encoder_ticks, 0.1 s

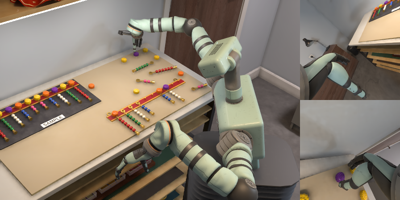R joints 124 92 -125 71 -131 102 -107, 508 -643 58, 0 0 -100, -25 -97 0, 47, tips 12 10 105, 18 69 105, 3 69 105. L joints 137 111 -95 123 115 -98 87, 476 372 182, 0 0 -100, -96 -29 0, 81, tips 13 10 103, 18 -89 104, 3 -90 105. Torso joints 133. Base. Camera 485 1325 1227, -3 -79 -61, -100 -3 9
3457,3099,628,2858,558,3203,831,47,12,10,105,18,69,105,3,69,105,3603,3311,962,3449,3358,937,3034,81,13,10,103,18,-89,104,3,-90,105,133,0,0,2048

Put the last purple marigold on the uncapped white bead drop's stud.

3454,3098,629,2859,559,3199,836,46,12,11,105,18,68,105,3,67,105,3603,3310,962,3448,3358,937,3034,81,13,10,103,18,-89,104,3,-90,105,133,0,0,2048
